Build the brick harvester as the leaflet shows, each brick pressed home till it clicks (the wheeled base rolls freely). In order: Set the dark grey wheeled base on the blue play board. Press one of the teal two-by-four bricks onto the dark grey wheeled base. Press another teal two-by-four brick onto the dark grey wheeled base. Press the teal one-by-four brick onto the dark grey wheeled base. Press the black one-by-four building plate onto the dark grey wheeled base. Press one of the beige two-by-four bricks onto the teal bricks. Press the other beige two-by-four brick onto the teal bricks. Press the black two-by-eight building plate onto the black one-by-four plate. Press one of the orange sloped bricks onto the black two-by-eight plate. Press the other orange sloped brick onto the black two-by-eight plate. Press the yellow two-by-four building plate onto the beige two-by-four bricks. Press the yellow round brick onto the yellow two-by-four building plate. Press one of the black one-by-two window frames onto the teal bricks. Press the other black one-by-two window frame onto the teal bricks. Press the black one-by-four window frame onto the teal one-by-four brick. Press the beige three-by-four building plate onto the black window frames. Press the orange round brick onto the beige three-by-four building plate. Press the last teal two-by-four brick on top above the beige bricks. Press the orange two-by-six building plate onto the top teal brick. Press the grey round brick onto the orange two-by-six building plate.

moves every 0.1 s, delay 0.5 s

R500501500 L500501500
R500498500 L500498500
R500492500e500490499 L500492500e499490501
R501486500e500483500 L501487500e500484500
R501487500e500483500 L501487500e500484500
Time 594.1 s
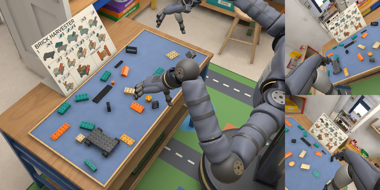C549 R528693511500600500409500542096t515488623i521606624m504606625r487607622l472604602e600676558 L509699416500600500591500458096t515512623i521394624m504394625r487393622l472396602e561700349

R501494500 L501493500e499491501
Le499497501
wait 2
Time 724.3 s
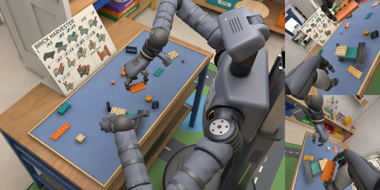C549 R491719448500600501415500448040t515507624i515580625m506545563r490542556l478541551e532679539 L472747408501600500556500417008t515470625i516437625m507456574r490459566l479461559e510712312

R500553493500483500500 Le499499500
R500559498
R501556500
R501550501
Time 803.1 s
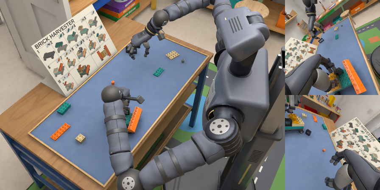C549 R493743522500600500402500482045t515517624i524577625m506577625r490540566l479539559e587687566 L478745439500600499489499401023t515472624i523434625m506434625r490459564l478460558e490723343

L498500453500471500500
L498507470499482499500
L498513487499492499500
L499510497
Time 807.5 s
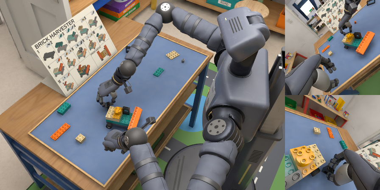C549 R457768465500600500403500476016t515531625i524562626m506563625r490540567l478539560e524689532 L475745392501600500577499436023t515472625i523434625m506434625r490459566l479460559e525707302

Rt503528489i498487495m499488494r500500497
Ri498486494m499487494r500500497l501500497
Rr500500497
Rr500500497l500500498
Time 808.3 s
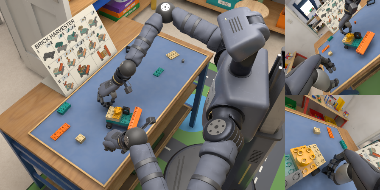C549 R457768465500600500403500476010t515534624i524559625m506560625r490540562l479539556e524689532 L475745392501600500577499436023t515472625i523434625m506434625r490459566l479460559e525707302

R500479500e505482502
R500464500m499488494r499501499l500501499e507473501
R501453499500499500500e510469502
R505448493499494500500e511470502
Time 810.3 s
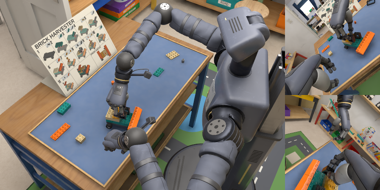C549 R476746436500600500468500405010t515534624i523559626m506560625r490542556l478542551e521687527 L475745392501600500577499436023t515472625i523434625m506434625r490459566l479460559e525707302

R500502499503498498500
R499502498503500499500
R500503498503500500500
R500504498503500500500
R499505498503500499500
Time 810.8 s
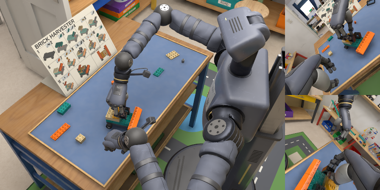C549 R476746436503600500472501404010t515534624i523559626m506560625r490542556l478542551e521689527 L475745392501600500577499436023t515472625i523434625m506434625r490459566l479460559e525707302

R499507499503500499500
R499509499
R499510500501500500500
R499510500
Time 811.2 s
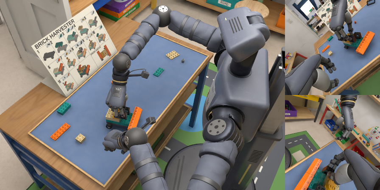C549 R476747436504600505474506404010t515534624i523559626m506560625r490542556l478542551e519689524 L475745391501600500577500436023t515472625i523434625m506434625r490459566l479460559e525707302

R499509500
R500507500
R500505500
R499504501
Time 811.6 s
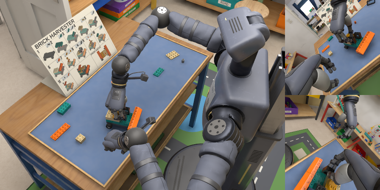C549 R476750435505599509474510404010t515534624i523559626m506560625r490542556l478542551e518689522 L475745391501600500577500436023t515472625i523434625m506434625r490459566l479460559e525707302

R499503501
R500503501
hold
R501501502
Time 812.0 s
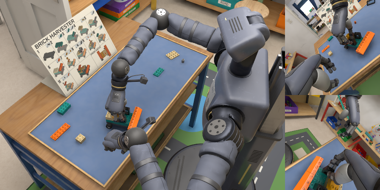C549 R475753435506599509474510404010t515534624i523559626m506560625r490542556l478542551e517691521 L475745392501600500577499436023t515472625i523434625m506434625r490459566l479460559e525707302

R501501503
Rt502526489i498485494m500489495r500501500
R501502502497500501500e503498505
R501503503494500501500
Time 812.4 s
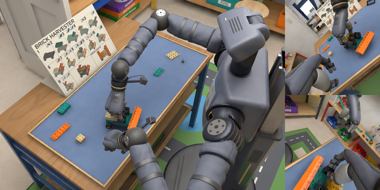C549 R475754436505599509474510404010t515534624i523559626m506559625r490542556l478542551e517691521 L475745392501600500577499436023t515472625i523434625m506434625r490459566l479460559e525707302

R501505504494500501500
R501508503494500502500
R501509502
R500509501499500500500
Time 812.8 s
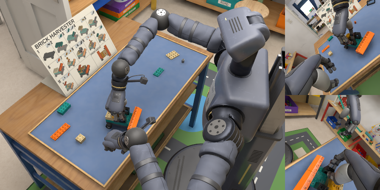C549 R475754436505599509474510404010t515534624i523559626m506559625r490542556l478542551e518691522 L475745391501600500577500436023t515472625i523434625m506434625r490459566l479460559e525707302

R500509501
R501509502
R500509501
R500508500
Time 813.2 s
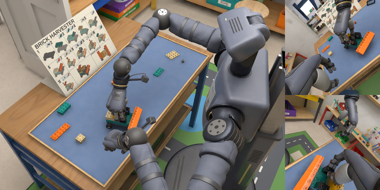C549 R475755437503600500474501404010t515534624i524559626m507559625r490543556l478542551e520694527 L475745392500600500577500436023t515472625i523434625m506434625r490459566l479460559e525708302

R500508499
R500508498
R500508499
R500508501
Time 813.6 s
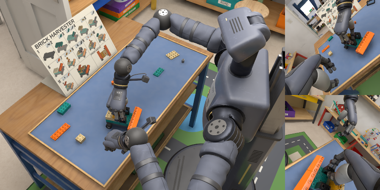C549 R475755437502600498473499404010t515534624i524558625m507559624r490543556l478542551e520695527 L476745391500600500577500436023t515472625i523434625m506434625r490459566l479460559e525708302

R501506501
R501504501
R500504501
hold
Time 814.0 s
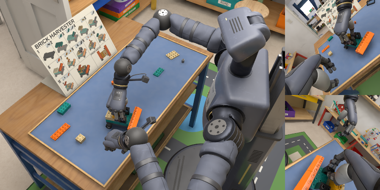C549 R475755437502600499473499404010t515533624i523558625m507558624r490543556l478542551e520695527 L476745392500600500577500436023t515472625i523434625m506434625r490459566l479460559e525708302

hold
Rt502521492i498490496m499493497
R500503501t501507498i499497499m500498499
Rt500499500i500501500m500501500
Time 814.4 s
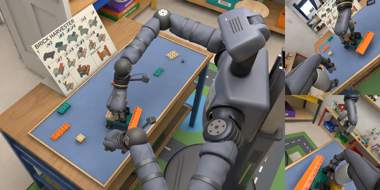C549 R475755437503600499473500404010t515533624i523558625m507559624r490543556l478542551e520695527 L475745392500600500577500436023t515472625i523434625m506434625r490459566l479460559e525708302

R500502500t500498500i500502500m500502500
Rt500497500i500503500m500503500
R500500501t500496500i500504500m500504500
R500498500t500496500i500505500m500505500r500499502l501498502
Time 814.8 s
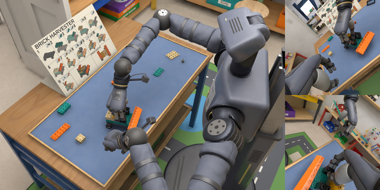C549 R475755437503600499473500404010t515533624i523558625m506559624r490543556l478542551e520695527 L475745391500600500577500436023t515472625i523434625m506434625r490459566l479460559e525708302

R500496500m500503501r500498506l500499503
R500491500t500499500r500499504l501498506
R500486500r500499503l500499504
R501485500r500500502
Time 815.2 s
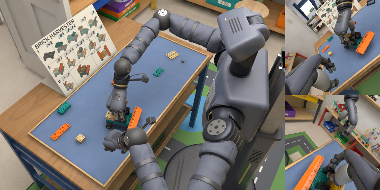C549 R475755437503600499474500404016t515530624i523561625m507562624r490543556l478542551e520695527 L475745392501600500577499436023t515472625i523434625m506434625r490459566l479460559e525708302

R501487500l500500502
R500493500r500500502
Rr500500502
Rr500500502l501500502
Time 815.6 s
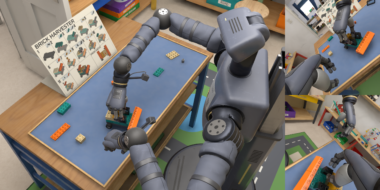C549 R475752437503600499474500404023t515527624i523566625m507566625r490541561l479540555e520694527 L475745392501600500577499436023t515472625i523434625m506434625r490459566l479460559e525708302

Rr500500502
hold
Rt500496501i500506502m499497498
Rt500484502i498519503m498485486
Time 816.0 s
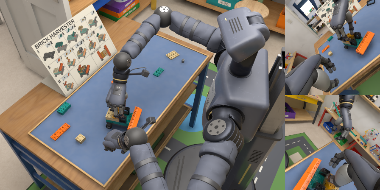C549 R475747437503600499473500404023t515527624i523566625m507566625r490541563l478539558e521692528 L475745392501600500577500436023t515472625i523434625m506434625r490459566l479460559e525708302

Rt500471501i495530501m499477466
Rt501467498i496532497m501482456r500499501
Rt501475496i494521495m501493469
Rm501499486
Rm500500495
Rm500501496
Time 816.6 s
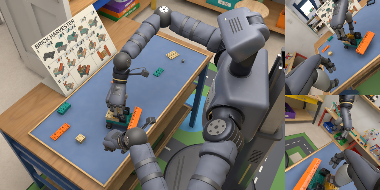C549 R475747437503600499474500404029t514522626i523573628m505560621r490541565l479539560e521692528 L475745392501600500577499436023t515472625i523434625m506434625r490459566l479460559e525708302

Rm500501496
Rm500501498
hold
Rt500502501i499500500
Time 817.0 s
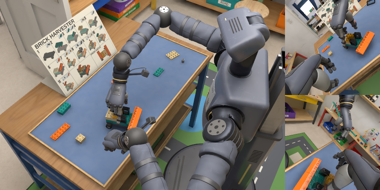C549 R475747437503600499474500404066t515491624i517602625m506543579r490540566l479539560e521692528 L475745392501600500577499436023t515472625i523434625m506434625r490459566l479460559e525708302

R500497505500502500500t499511502i499496500e503491503
R501491514500504500500
R502490529500509500500t500507501i500496500
R502494545501515500500t500502501i500497501
R502497557501518500500t501511501i501488501m500500498r500500498l500500498e535488537
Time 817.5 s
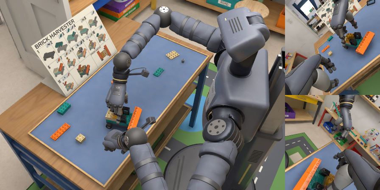C549 R475747437503600499474500404070t515488623i516601625m506543574r490540566l479539560e521692528 L475745392501600500577499436023t515472625i523434625m506434625r490459566l479460559e525708302

R503499562500519500500t500504500i500496500m500500499r500500499l500499500
R503500563500520500500t500512501i500488501m500500498r500501498l500500498
R503500563501521500500t500493499i500506499m500500501r500500501l500500501e542496530
R503500563501521500500t500494499i500507499e543495526
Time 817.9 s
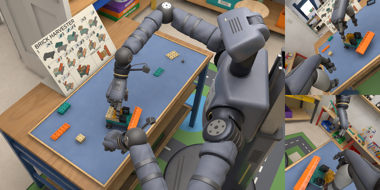C549 R476744444503600499466500406057t515498625i515597625m506544574r490540566l479539560e525688533 L475745391501600500577500436023t515472625i523434625m506434625r490459566l479460559e525708302

R503500562501520500500
R502500563501520500500t500497499
R502500563501520500500
R503500563501520500500e535503512
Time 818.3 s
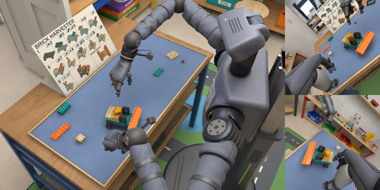C549 R476743470502600499441500420046t515505626i515588626m506544573r490540565l479539559e542686549 L475745392501600500577500436023t515472625i523434625m506434625r490459566l479460559e525708302

R503500563501521500500e532501509
R502500563501521500500
R502500562501520500500
R502500563501520500500
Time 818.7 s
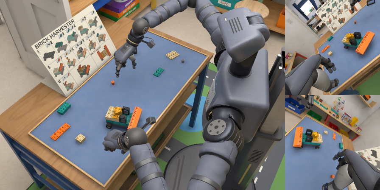C549 R478743498501600499418500442055t515499625i515595625m506544574r490540566l479539560e560687560 L475745392501600500577500436023t515472625i523434625m506434625r490459566l479460559e525708302

R502500563501520500500
R502505562501520501500e514503502
R503513560501520501500e509502501
R502526545501515500500
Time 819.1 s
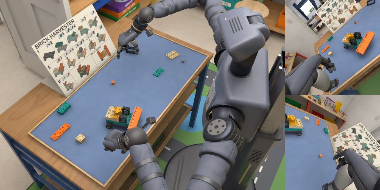C549 R479742527501600499404501471056t515498624i515595625m506544574r490540566l479539560e575689564 L475745392501600500577500436023t515472625i523434625m506434625r490459566l479460559e525708302

R500541523501508500500
R500543508
R500532502
R500518499500500500500
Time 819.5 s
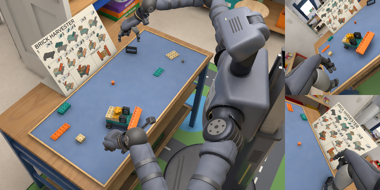C549 R479742551500600499400500498056t515498624i515595625m506544574r490540566l479539560e583691566 L475745392501600500577500436023t515472625i523434625m506434625r490459566l479460559e525707302

R500507499
hold
R500501500
hold
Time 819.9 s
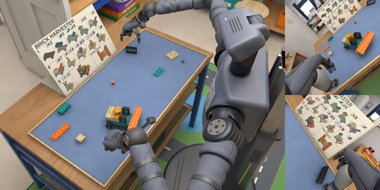C549 R480757568500600500401500517056t515498624i515595625m506544574r490540566l479539560e583694566 L475745392501600500577499436023t515472625i523434625m506434625r490459566l479460559e525708302

R502506500
R504513501500501501500
R504517501500502501500
R502517501
R500512500
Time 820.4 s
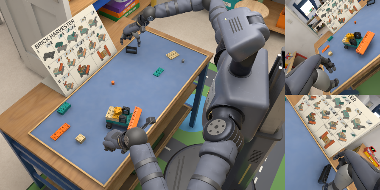C549 R480762568500600500401500517056t515498624i515595625m506544574r490540566l479539560e582696566 L475745392501600500577500436023t515472625i523434625m506434625r490459566l479460559e525708302

hold
hold
hold
hold
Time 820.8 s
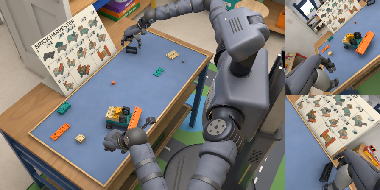C549 R481766568500600500402500518056t515498624i515595625m506544574r490540566l479539560e582697566 L475745392501600500577499436023t515472625i523434625m506434625r490459566l479460559e525708302

Rt500505500i500495500
hold
Rt500505500i500495500
Rt500505500i500495500
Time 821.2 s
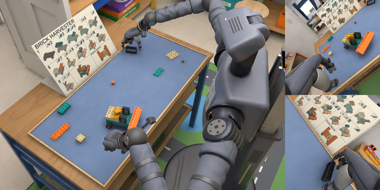C549 R481769568500600500402500518056t515498624i515595625m506544574r490540566l479539560e582697566 L475745392501600500577500436023t515472625i523434625m506434625r490459566l479460559e525708302

Rt500505500i500495500
Ri500495500
Rt500504500i500495500
Rt500504500i500495500
Rt499500500i500499500
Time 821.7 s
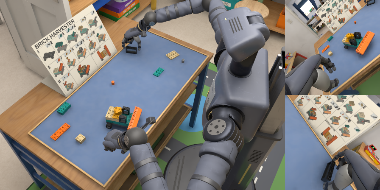C549 R481769568499600500402499518048t515504624i515590625m506544574r490540566l479539560e582697566 L475745392501600500577499436023t515472625i523434625m506434625r490459566l479460559e525708302

Rt501510500i501490500m500500499r500500499l500500499
Rt501520498i502480498m500500497r500500497l500500497
Rt502527496i502474496l501500497
Rm500500497r500500497
Rt502527496i502473495m500500497r500500497l501501498
Rm500500497l501500498
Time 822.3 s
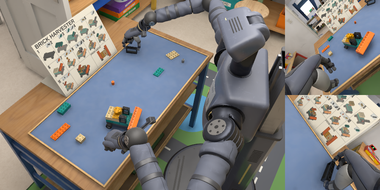C549 R481769568499600500402499518041t515508624i515584625m506544574r490540566l479539560e582697566 L475745392501600500577499436023t515472625i523434625m506434625r490459566l479460559e525708302

Rt501527496m500500497r500500497l500500498
Rm500500497r500500497l500500498
R501498500
R501489500m500500497r500501498l500501498
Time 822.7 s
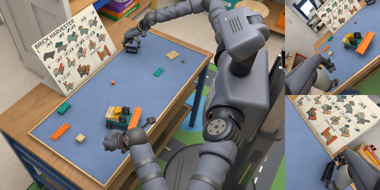C549 R481769568499600500402499518038t515510624i515583626m506544571r490540563l479539557e582697566 L475745392501600500577499436023t515472625i523434625m506434625r490459566l479460559e525708302

R500478497500499500500e505492500
R498467487500496500500e504490500
R496464474500491499500m500501498r499501499l500501499e501489499
R494473458500485499500
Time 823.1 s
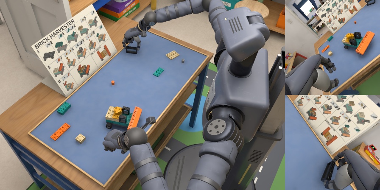C549 R481769568499600500402499518038t515510625i515582625m506544567r491540560l479540554e582697566 L475745392501600500577499436023t515472625i523434625m506434625r490459566l479460559e525708302

R491484445500480500500
R491491439500478500500r500501499l500501499
R492494438500478500500
R493494438499479500500e476490495
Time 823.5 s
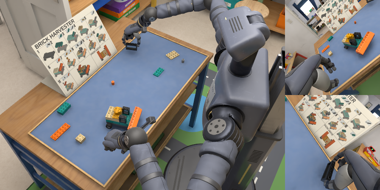C549 R481759566499600500401499516038t515510625i515582625m506544564r491541558l479541552e584695566 L475745392501600500577499436023t515472625i523434625m506434625r490459566l479460559e525707302

R494494438499479500500
R495494438500479500500
R498494438500479500500
R500493438499479500500e469492488
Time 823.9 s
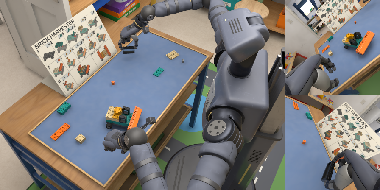C549 R478750543500600500401500488038t515510625i515582625m506545563r490541557l478542551e579692565 L475745392500600500577500436023t515472625i523434625m506434625r490459566l479460559e524708302

R502494438499479500500e468492486
R505494438500479500500e468492484
R507494438500479500500e467492481
R507493439499480500500
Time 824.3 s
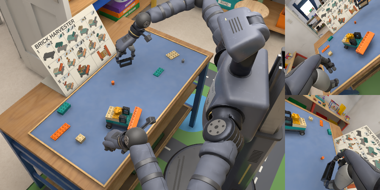C549 R475747516500600500410500457038t515510625i515582625m506545563r490542556l478542551e567689563 L475745392501600500577499436023t515472625i523434625m506434625r490459566l479460559e525708302

R508494439499480500500
R510494439500480500500
R510495440500481500500e465494468
R509496443499482500500e467496466
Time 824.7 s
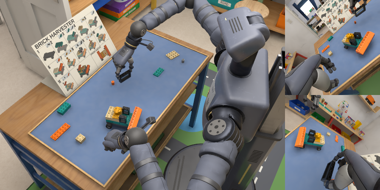C549 R476744488500600500429500430038t515510625i515582625m506545563r490542556l478542551e553686556 L475745392501600500577499436023t515472625i523434625m506434625r490459566l479460559e525708302

R507500452499484500500e473500470
R505509473499491500500e484505482
R502515492
R501511500
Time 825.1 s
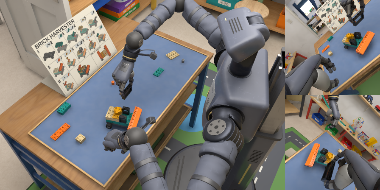C549 R480741461500600500454500411038t515510625i515582625m506545563r490542556l478542551e537684545 L475745392501600500577499436023t515472625i523434625m506434625r490459566l479460559e525708302

R500504501500500500500
hold
hold
R502502500500500501500
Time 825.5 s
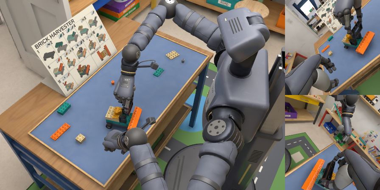C549 R483741440500600500475500403038t515510625i515582625m506545563r490542556l478542551e526684533 L475745391501600500577499436023t515472625i523434625m506434625r490459566l479460559e525708302

R503503501501501502500
R503503501502501503500
R502503500
R501504499502501502500
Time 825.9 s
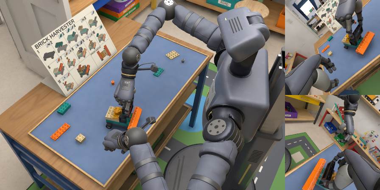C549 R483743440500600500475500403038t515510625i515582625m506545563r490542556l478542551e525686533 L475745392501600500577500436023t515472625i523434625m506434625r490459566l479460559e525708302

R500506499503501502500
R500508499503501502500
R501509499503501501500
R501509499
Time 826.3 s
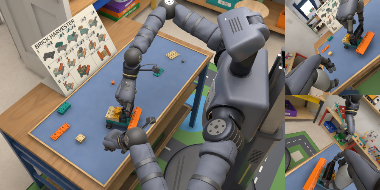C549 R484744441497600501474501403038t515510625i515582625m506545563r490542556l478542551e526685533 L475745392501600500577499436023t515472625i523434625m506434625r490459566l479460559e525708302

R500509500
R500509500
R499508501
R499506501
